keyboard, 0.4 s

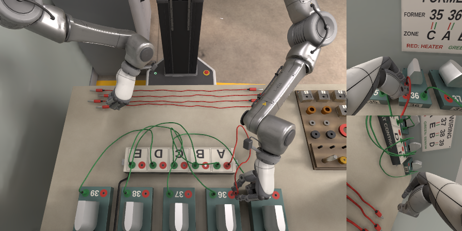R -255 731 381, -69 72 1, 2 3 -100, 8, tips 16 33 134, 17 68 135, 7 47 80, -10 44 72. L 175 737 55, -54 82 -18, -33 0 94, 2, tips 16 -38 135, 17 -63 137, 7 -49 68, -11 -47 60. Base. Camera 844, -3 92 40, 100 4 0

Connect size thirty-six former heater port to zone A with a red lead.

R> a40 f46 w24 k2 e1 j7 x1 L> x2
